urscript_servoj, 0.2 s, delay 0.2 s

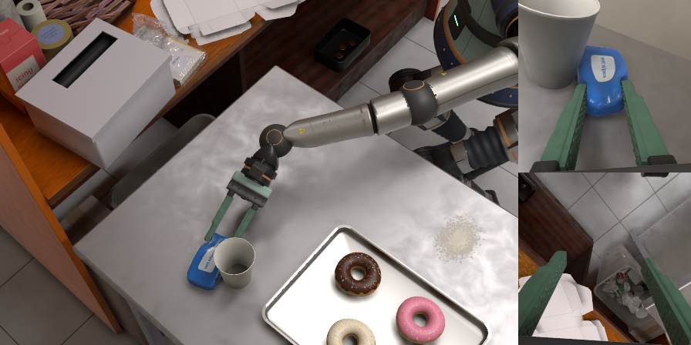R joints 137 19 -98 86 -46 101 -111, 358 -54 198, 0 0 -100, 0 100 0, 80. L joints 92 26 -119 24 47 -49 -75, 729 552 25, 55 75 -37, 83 -44 34, 35. Torso joints 125. Camera 644 1178 1225, 0 -55 -84, -100 6 -4
servoj([2.3997, 0.3260, -1.7089, 1.5093, -0.7948, 1.7544, -1.9400]) # right
rq_move(0) # right
servoj([1.6013, 0.4474, -2.0750, 0.4241, 0.8264, -0.8554, -1.3043]) # left
rq_move(144) # left
set_torso([0.125])

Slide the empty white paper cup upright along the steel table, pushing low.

servoj([1.6030, 0.3918, -2.0778, 0.4341, 0.8112, -1.0584, -1.2079]) # left
rq_move(145) # left
